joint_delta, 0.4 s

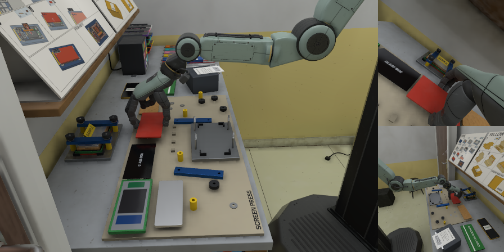R joints 22 22 72 2 -56 -3, 700 -225 44, 3 0 -100, 94 -34 3, 72, tips 20 9 149, 31 100 150, 8 100 150, -13 51 69. Torso joints 731. Base. Camera 853 602 504, -28 -82 -50, -94 34 -3

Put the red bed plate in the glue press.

R475412696484394526485t501511500i500495500m500494499r500500500 B500500500
